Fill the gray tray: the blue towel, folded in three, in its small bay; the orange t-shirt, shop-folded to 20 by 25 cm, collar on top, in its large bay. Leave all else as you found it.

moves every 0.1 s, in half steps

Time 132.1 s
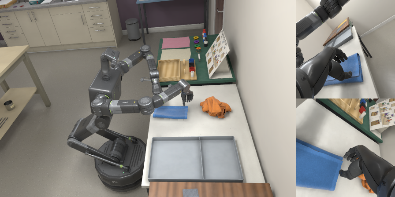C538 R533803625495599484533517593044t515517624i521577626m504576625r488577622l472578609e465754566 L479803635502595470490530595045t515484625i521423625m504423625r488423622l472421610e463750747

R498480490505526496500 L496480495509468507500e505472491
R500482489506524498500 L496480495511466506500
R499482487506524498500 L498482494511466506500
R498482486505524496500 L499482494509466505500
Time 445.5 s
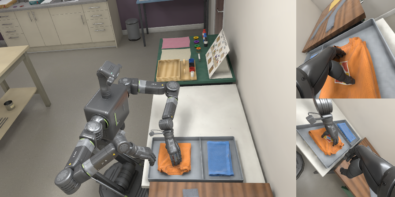C538 R463771469497600499597503526030t515524624i521569625m504570626r487569622l472572609e375744429 L498817508500600500474500597092t515506624i521400625m504400625r488400622l472400605e511758608

L500476500t500497501
L501466502
L501456502t500501500
L505440502
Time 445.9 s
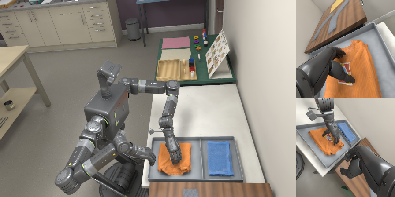C538 R463771469497600499597503526030t515524624i521569625m504570626r487569622l472572609e375744429 L498811508500600500474500597089t515504625i521400625m504400625r488400622l472400605e511755608

L509430501500498500500t500502499
L515426500500492500500
L524428501501486502500e503454497
L538430501503480501500e501452493
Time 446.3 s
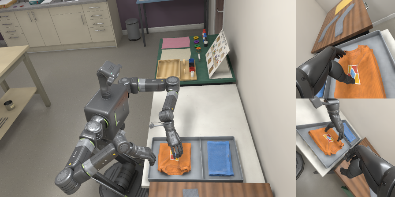C538 R463771469497600499597503526030t515524624i521569625m504570626r487569622l472572609e375744429 L501798508500600500470500595091t515506624i521400625m504400625r488400622l472400605e512747608

L551430502503476501500e499454494
L562430502503474501500
L572432506503474501500
L584434508504476500500
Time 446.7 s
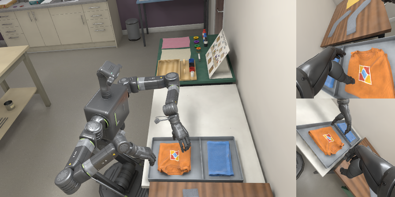C538 R463771469497600499597503526030t515524624i521569625m504570626r487569622l472572609e375744429 L513785508498600502454498589091t515506624i521400625m504400625r488400622l472400605e512739608

L586440507503478501500
L574450505503482501500
L550468505502488499500
L523482503
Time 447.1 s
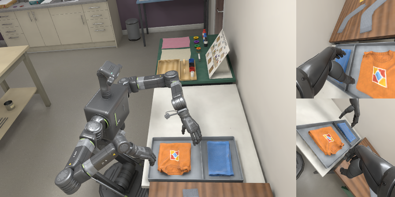C538 R463771469497600499597503526030t515524624i521569625m504570626r487569622l472572609e375744429 L528775509497600504443495582091t515506624i521400625m504400625r488400622l472400605e511734606

L503492503500498500500
hold
L499498503
Rt500497500i500503500m500503499r500504500l500503500 L500500504t500502500i500499500m500498500r500498500l500498499
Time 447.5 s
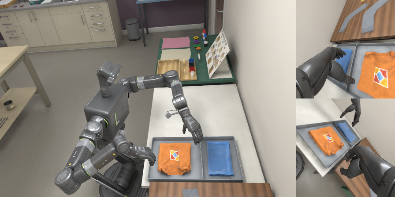C538 R463771469497600499597503526030t515524624i521570625m504570626r487569622l472572609e375744429 L528774509497600504442495582091t515506624i521400625m504400625r488400622l472400605e511734606

R498496501t500491500i500508500m500508499r500509500l500509500 L497498519499498498500t500506499i500494499m500494500r500493500l500495497
R497496499t500486500i500513500m500513500r501512500l500514500 L494496537499496498500m500494500e502492534
R498496494500502500500t500483500i500516500m500516500r500516500l500515499 L492494562500492500500e501488554
R497496493t500482500i500517500m500517500r500516500l500514498 L491492582500488500500
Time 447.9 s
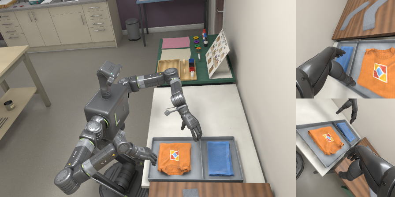C538 R463771468497600499597503525062t515508624i521586625m504586625r487585622l472588609e374743429 L527774517498600504439496579096t515512623i521394624m504394625r487393622l472398603e512733612

R496496491498504501500t500482500i500518500m500518500r500517499l500513496 L492492593500488500500
R496494491t500483499i500514500m500518500r500517499l500513494 L490490593500488500500
R498494490500504500500t500489499i500509500r500511500 L490492593501488502500
R497494488i500505499r500507500l500506497 L490492593501486502500
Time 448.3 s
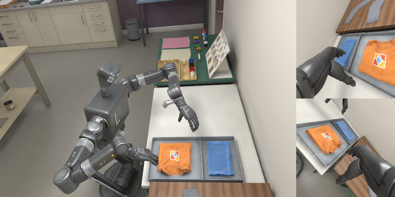C538 R463770466497600499597503523096t515489623i521603625m504606625r487604622l473601604e373743429 L526773535497600503433496574096t515512623i521394624m504394625r487393622l472398603e510733629

R497496488500504500500i500503499r500503500 L490492593500488500500e478494581
R496496491t500499500l499503498 L490492593500488500500
R496496491 L490492593500488500500
R496494491500502500500 L490492593501488502500
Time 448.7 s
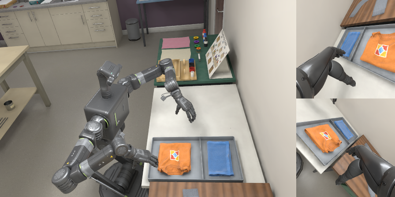C538 R462770463497600499598503522096t515488623i521606624m504606625r487606622l472601604e371743430 L524771553497600503427496568096t515512623i521394624m504394625r487393622l472398603e505733645

R497494488500504500500 L490492593501486502500
R498494490500504500500 L490492593501486502500
R498496490500504500500 L490492593500488500500
R496496491 L491492591502488499500
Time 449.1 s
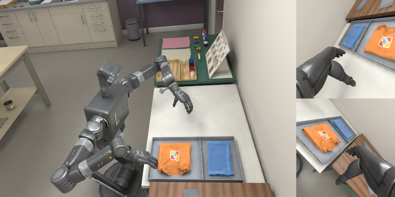C538 R462770461497600500598503519096t515488623i521606624m504606625r487606622l472601604e370742430 L522770571497600502421496561096t515512623i521394624m504394625r487393622l472398603e497735661

R496496491498502501500 L492494577502490499500
R499496492498502501500 L494494557501492502500
L496496532
hold
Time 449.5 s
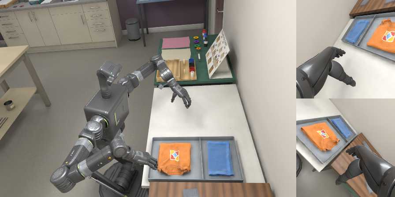C538 R461769460496600499598504518096t515488623i521606624m504606625r487606622l472601604e369742430 L521769582496600502418496557096t515512623i521394624m504394625r487393622l472398603e489736671

hold
hold
hold
hold
L502500499
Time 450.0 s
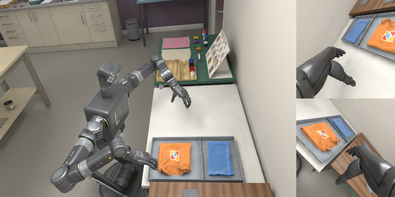C538 R462769460496600499598504518096t515488623i521606624m504606625r487606622l472601604e370742430 L521769581496600503418495557096t515512623i521394624m504394625r487393622l472398603e489736671

hold
hold
hold
hold
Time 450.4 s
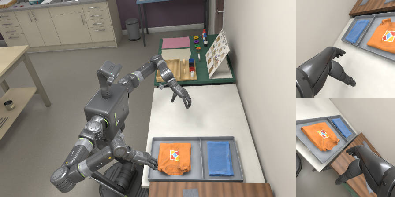C538 R462769460496600499598504518096t515488623i521606624m504606625r487606622l472601604e370742430 L521770581496600503418495557096t515512623i521394624m504394625r487393622l472398603e489736671

hold
hold
hold
hold
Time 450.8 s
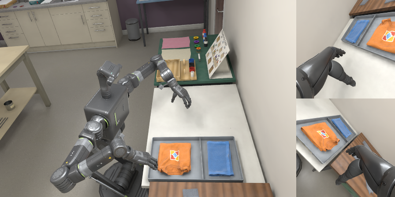C538 R462769460496600499598504518096t515488623i521606624m504606625r487606622l472601604e370742430 L521770581496600503418495557096t515512623i521394624m504394625r487393622l472398603e489736671

done
